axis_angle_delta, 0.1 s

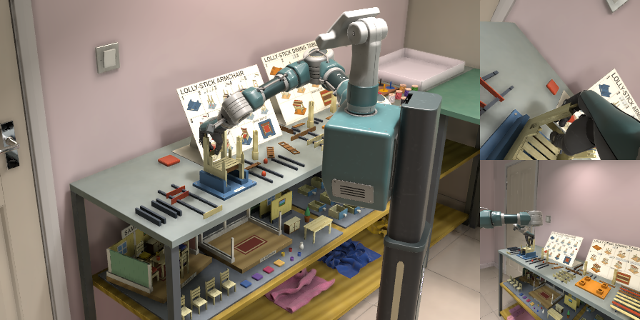R 560 -224 119, 3 -24 -97, 95 -30 10, 14, tips 15 32 125, 23 61 125, 7 61 126, -10 40 64, -22 40 58. Base. Camera -282 1581 1037, 35 -83 -43, -92 -39 1

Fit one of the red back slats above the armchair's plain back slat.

position: 0.0 0.1 2.6; gripper: 1.4; thumb: 0.0 0.0 0.0; index: 0.0 0.0 0.0; middle: 0.0 0.0 0.0; ring: 0.0 0.0 0.1; little: 0.1 0.0 0.2
base: 0.0 0.0 0.0
